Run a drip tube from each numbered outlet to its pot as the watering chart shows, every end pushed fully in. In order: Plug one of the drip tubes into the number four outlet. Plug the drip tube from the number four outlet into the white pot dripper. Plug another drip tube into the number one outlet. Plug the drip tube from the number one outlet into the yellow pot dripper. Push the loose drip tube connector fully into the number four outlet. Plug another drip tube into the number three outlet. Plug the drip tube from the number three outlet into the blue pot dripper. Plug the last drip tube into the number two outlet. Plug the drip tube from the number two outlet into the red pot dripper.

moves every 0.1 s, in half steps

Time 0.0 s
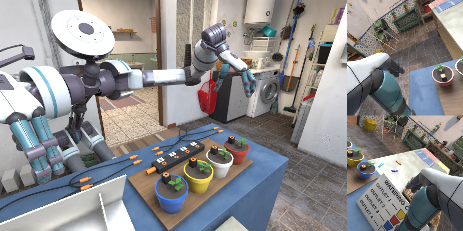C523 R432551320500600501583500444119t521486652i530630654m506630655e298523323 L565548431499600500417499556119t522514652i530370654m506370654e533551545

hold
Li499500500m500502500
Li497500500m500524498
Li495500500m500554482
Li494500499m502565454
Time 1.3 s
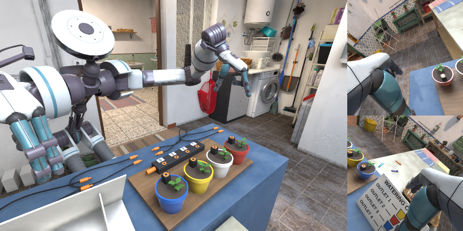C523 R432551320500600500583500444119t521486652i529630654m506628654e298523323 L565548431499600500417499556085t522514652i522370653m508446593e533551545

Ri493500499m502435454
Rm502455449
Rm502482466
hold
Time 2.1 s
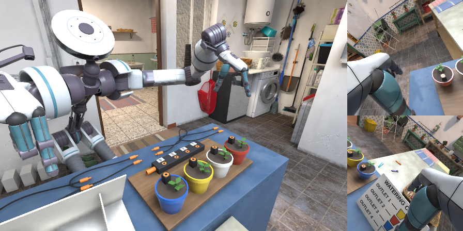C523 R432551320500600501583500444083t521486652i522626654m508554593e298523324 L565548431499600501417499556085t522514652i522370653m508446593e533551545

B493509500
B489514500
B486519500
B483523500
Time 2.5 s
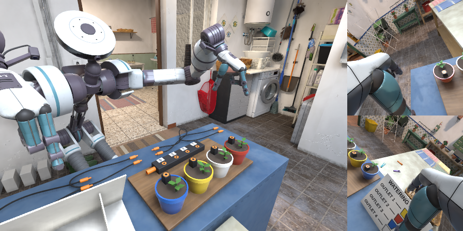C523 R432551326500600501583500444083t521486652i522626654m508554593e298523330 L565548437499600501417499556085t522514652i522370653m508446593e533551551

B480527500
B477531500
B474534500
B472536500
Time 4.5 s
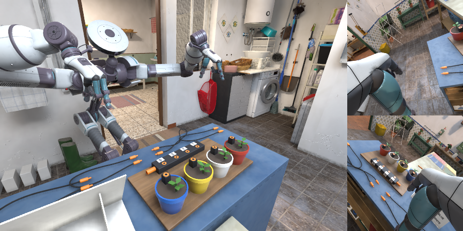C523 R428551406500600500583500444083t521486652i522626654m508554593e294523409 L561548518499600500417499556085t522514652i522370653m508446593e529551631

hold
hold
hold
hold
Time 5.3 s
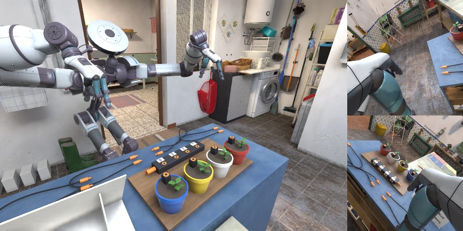C523 R427551406500600500583500444083t521486652i522626654m508554593e293523410 L561548518499600500417499556085t522514652i522370653m508446593e529551631

E500451
E500455
hold
hold
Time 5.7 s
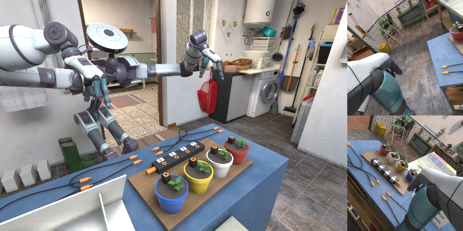C523 R427551406500600500583500444083t521486652i522626654m508554593e293523410 L561548518499600500417499556085t522514652i522370653m508446593e529551631

hold
hold
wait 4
R501500501504502498500
R507500504508504497500
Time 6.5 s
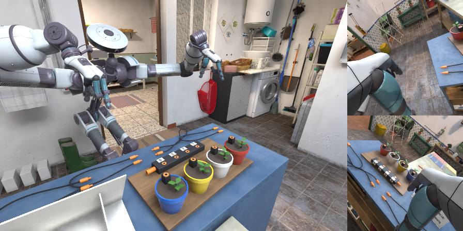C523 R428551406500600501583500444083t521486652i522626654m508554593e293523410 L561548518499600500417499556085t522514652i522370653m508446593e529551631

R510500507513506495500
R514498511518506492500
R519498512524510489500
R524496515529514486500
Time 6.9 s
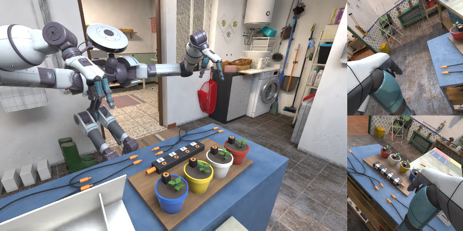C523 R430551409504599511581503441083t521486652i522626654m508554593e294523410 L561548518499600500417499556085t522514652i522370653m508446593e529551631

R527492518536516485500
R530486520541518483500
R534482519548520482500e508518491
R539476520553524482500e508516491
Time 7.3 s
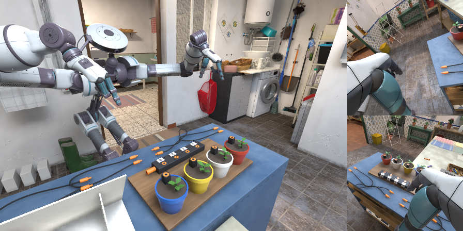C523 R437548414519591538573513433083t521486652i522626654m508554593e295524409 L561548518499600500417499556085t522514652i522370653m508446593e529551631

R542470520559526481500e508516491
R543460519563528480500
R546450519567528481500
R546442519572530482500
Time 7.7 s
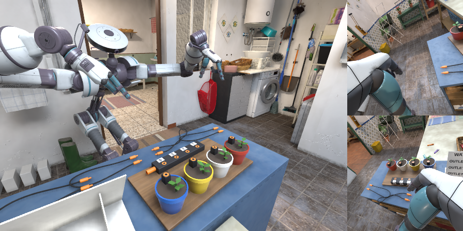C523 R447539419539564566563534430083t521486652i522625654m508554593e297525407 L561548518499600501417499556085t522514652i522370653m508446593e529551631

R549432518574530482500
R549426518576530484500
R550420517580528485500
R550416517582528486500
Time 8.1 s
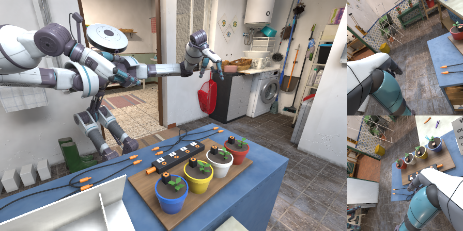C523 R458522423558520579554562444083t521486652i522625654m508554593e299522407 L561548518499600501417499556085t522514652i522370653m508446593e529551631

R550414517585528489500
R551414516586526493500
R551418513588526495500
R551426504590526497500
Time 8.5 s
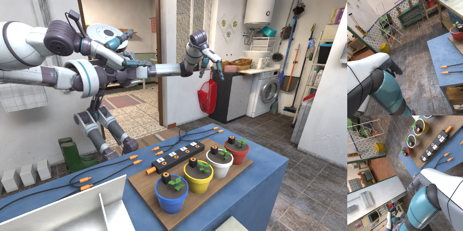C523 R469503425572473564550584478083t521486652i522625654m508554593e303516407 L561548518499600501417499556085t522514652i522370653m508446593e529551631

R551436496593526500500
R552448486595526504500
R552462477596528506500
R550478470596528509500
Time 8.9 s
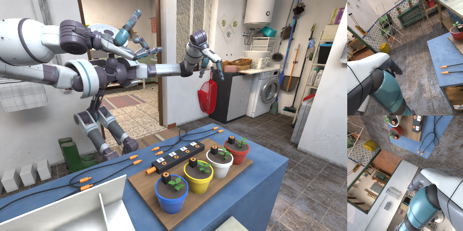C523 R478492422580448528549585520083t521486652i522625654m508554593e309509407 L561548518499600501417499556085t522514652i522370653m508446593e529551631

R549496466599530511500
R544512465598530513500
R539526465598532513500
R530534465598536513500
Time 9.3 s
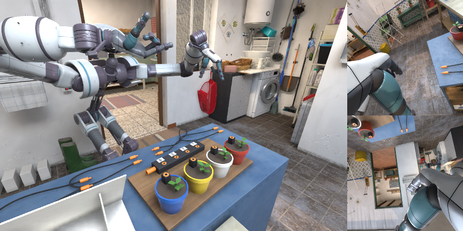C523 R489493411584456469553555564083t521486652i522625654m508554593e316502407 L561548518499600501417499556085t522514652i522370653m508446593e529551631

R519536468597538511500e531478499
R503530470589540507500e524494495
R488522469582540503500e514508491
R472508468575542499500e508514491
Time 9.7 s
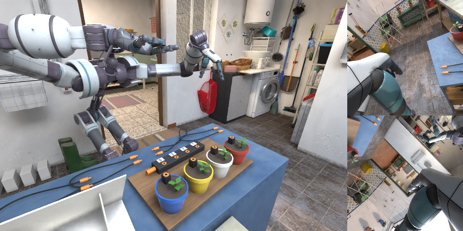C523 R490500404574489434567519572083t521486652i522625654m508554593e321500406 L561548518499600500417499556085t522514652i522370653m508446593e529551631

R464498466572542497500e503522489
R459500464569542497500e504524487
R459506462569542497500e507524487
R461518466571542495500e510522487
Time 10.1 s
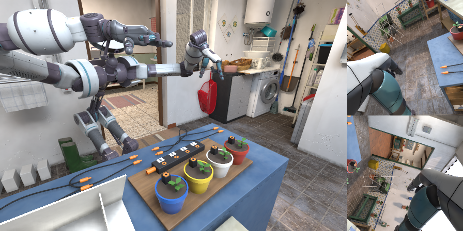C523 R481503395550531419587482546083t521486652i522625654m508554593e321505404 L561548518500600500417499556085t522514652i522370653m508446593e529551631

R465530470574542498500e515520487
R470536480572540499500e521518487
R474542489572540502500e525514488
R476542496568538504500e527510489
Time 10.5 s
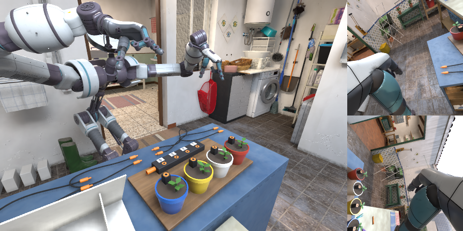C523 R473512392529570434594468507083t521486652i522625654m508554593e325509401 L561548518500600501417499556085t522514652i522370653m508446593e529551631

R479540502562536504500e525508491
R480536509557534504500e525508491
R481532512551532507500e525510491
R483528515547528509500e524508492
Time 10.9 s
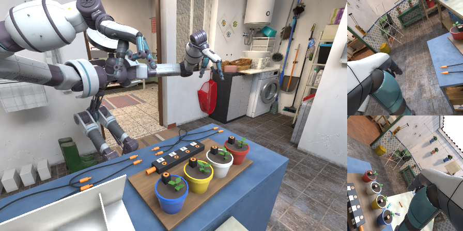C523 R468520394514592463593475472083t521486652i522625654m508554593e329511399 L561548518500600500417499556085t522514652i522370653m508446593e529551631

R483524515541526509500e520506494
R485520516537524507500e517506494
R485514516531520508500e515504495
R488512513526516508500e513506495
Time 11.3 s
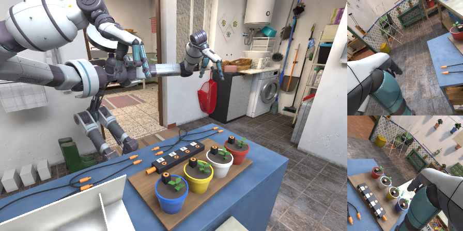C523 R465525398505599487587489452083t521486652i522625654m508554593e333513398 L561548518499600500417499556085t522514652i522370653m508446593e529551631

R489510512521514506500e511504497
R492508509517512505500e510508495
R495506506510508504500
R496502504506504503500
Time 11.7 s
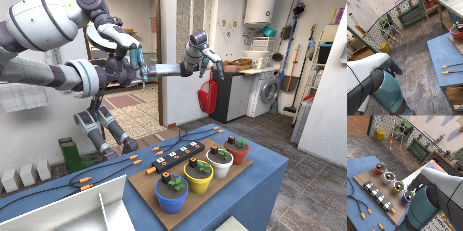C523 R463526401501600499583499445083t521486652i522625654m508554593e334514397 L561548518499600500417499556085t522514652i522370653m508446593e529551631

hold
hold
hold
Rt500501500i500499500 L492510482500504500500t500499500i500501500
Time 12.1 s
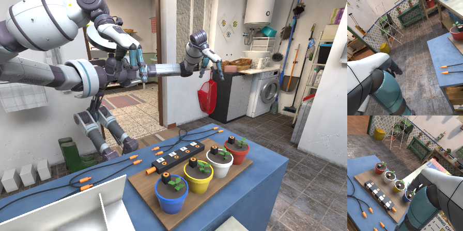C523 R462526401500600500583500444083t521486652i522625654m508554593e335514397 L561548518499600500417499556085t522514652i522370653m508446593e529551631

Rt500504501i500495500 L482520461500508500500t500496501i500504501
Rt500507501i500493500 L470534436500514500500t500493501i500507501
Rt500509501i500494499 L464542419500520500500t500491501i500509501
Rt500510500i500494498 L458550408500528500500t500490501i500510501e513522443
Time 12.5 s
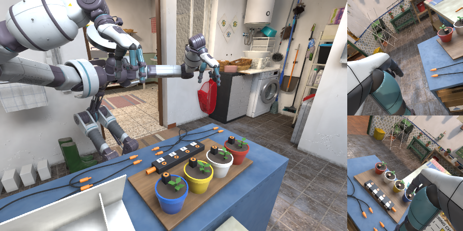C523 R462526401500600500583500444068t522496653i522614655m508554593e335514397 L554555504499600501424499565071t522504653i522381654m508446593e531554624

Rt500510500i500493499 L458550405500532500500t500490500i500510500e511522442
Rt500510500i500492500 L458550405500536500500t500489500i500510500e508526445
R500500500t500511500i500491496 L456552404499538499500t500490500i500510500e507530438
Rt500510498i500490490 L455552402497540500500t500491498i500510495e505532436
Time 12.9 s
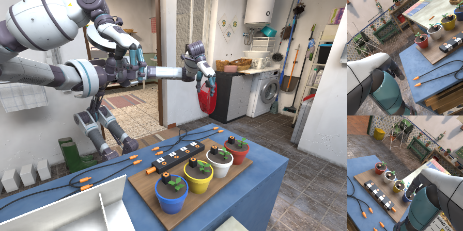C523 R462526401500600500583500444052t522507653i522604654m508554593e335513397 L547564487500600501440499580053t522493653i522392654m508446593e532559611

Rt501510491i502491485 L455552402497540500500t500490492i500510489e504532432
Rt502511484i503491486 L455550402499542501500t502490486i502509485
Rt502509483i502491491 L455550402499542499500t502491482i502508486
Rt501507489i501491496 L456552404499540499500t501493488i502509492
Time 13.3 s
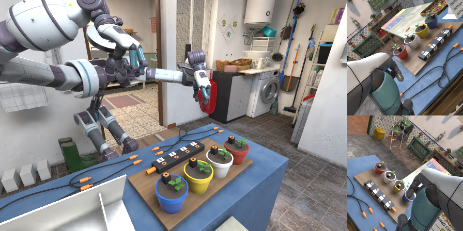C523 R462526401500600500583500444028t524523636i525589635m508554593e335514397 L536575465500600501469499595030t524478636i524408636m508446593e533565596

Rt500507495i500498499 L456552404497538500500t500492494i501509497
Rt500508499i501497500 L456554404499538501500t500491499i501510500e489526421
Rt500499502i501498499m500500499 L458558405499536501500t500492500i500505500e486524421
Rt501505500i502489497m500500497 L459564409499532499500t500494500i500505500
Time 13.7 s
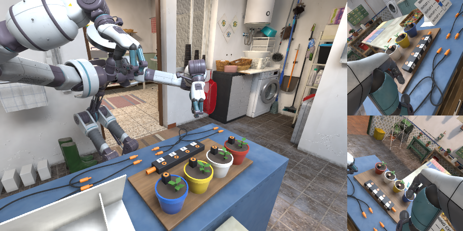C523 R462526401500600500583500444021t524528635i526584634m508554592e335513397 L528586446500600501494499600015t524468634i526418636m508446593e531570580

Rt500501499i500499500m500501500 L462572418499526499500i500503500
Rt500502498i499500501m500500501 L468580432497518500500t500500499
Rt500501500i499504502 L477584448499512501500t500499500
L486572471
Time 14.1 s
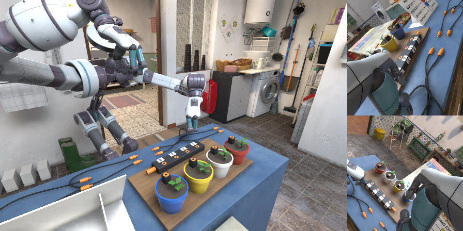C523 R462526401500600500583500444017t525532633i526583635m508554593e335514397 L522602433500600501507499600012t524465633i526420636m508446593e527578568

L494556489t501498499i501504498m500500499e494524500
L501530499t500499500i500500499m500499500
Lt500499500i500501500
Lt500499500i500498501
Lt500499500
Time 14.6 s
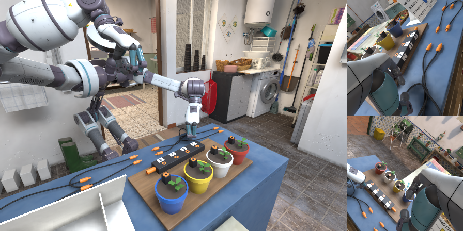C523 R462526401500600500583500444016t525532634i526584635m508554593e335514397 L521607432500600500506500600010t524463633i526421635m508445593e526581568

hold
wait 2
L500504500
L500510500
L500512500
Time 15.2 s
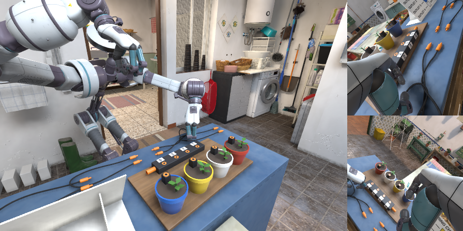C523 R462526401500600500583500444016t525532634i526584635m508554593e335514397 L521609432500600500506500600010t524463633i526421635m508445593e526582568

L500512500
L500512500
L499512501
L500510500
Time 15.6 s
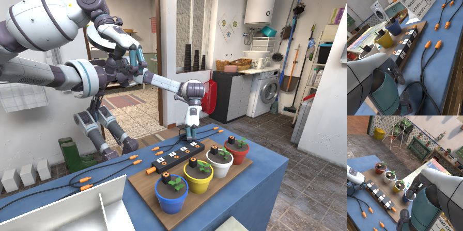C523 R462526401500600500583500444016t525532634i526584635m508554593e335514397 L521611433500600500506500600010t524463633i526421635m508445593e525583568

L500510500
L500512500
L500512500
L500512500
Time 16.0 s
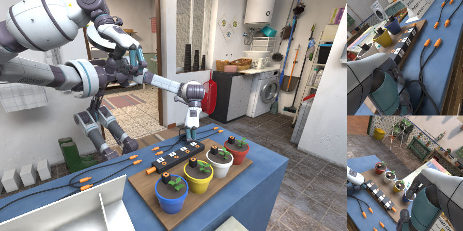C523 R462526401500600500583500444016t525532634i526584635m508554593e335514397 L521613433500600500506500600010t524463633i526421635m508445593e525584568

L500512500
L500514500
L500512500
L500498500i499500501
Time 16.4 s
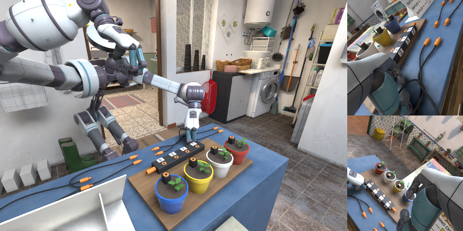C523 R462526401500600500583500444016t525532634i526584635m508554593e335514397 L521614432500600500506500600010t524463633i527421634m508445593e525585569

L500498500
hold
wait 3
Lt500497500i500503500
Lt500495500i501505500
